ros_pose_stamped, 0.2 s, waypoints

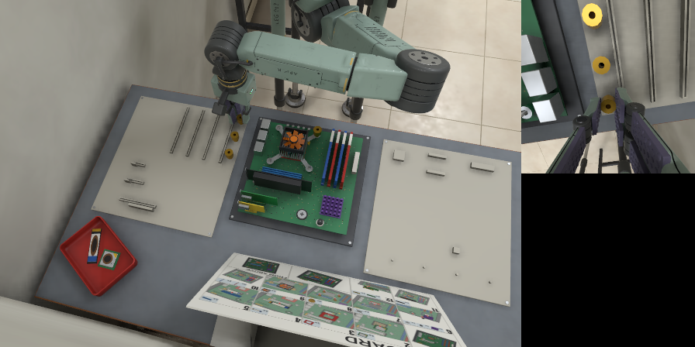R 492 -142 818, 0 0 -100, -18 -98 0, 17. Base. Camera 1014 102 1681, -40 -16 -90, -24 97 -7
pose: {position: {x: 0.4919, y: -0.1424, z: 0.8182}, orientation: {x: 0.996, y: -0.089, z: -0.001, w: 0.002}}
gripper: {position: 0.0171}
base: {forward: 0.0000, left: 0.0000, turn_left: 0.000}

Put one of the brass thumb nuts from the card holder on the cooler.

pose: {position: {x: 0.4930, y: -0.1415, z: 0.8353}, orientation: {x: 0.996, y: -0.089, z: -0.001, w: 0.002}}
gripper: {position: 0.0003}
base: {forward: 0.0001, left: 0.0000, turn_left: 0.000}
